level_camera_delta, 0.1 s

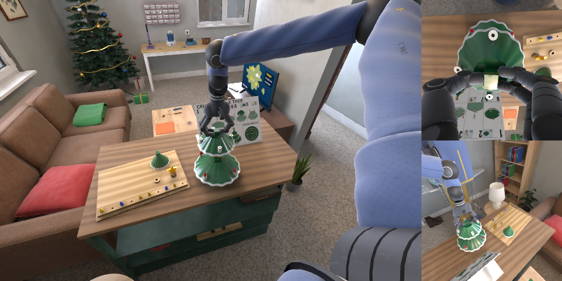R 24 521 660, -1 100 0, -98 -1 -18, 21, tips 0 -24 158, 15 20 160, -15 20 160. Camera 785, 0 65 76, 100 0 0

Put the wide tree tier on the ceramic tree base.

R504503501500501499485t500517491i500485493m500485493
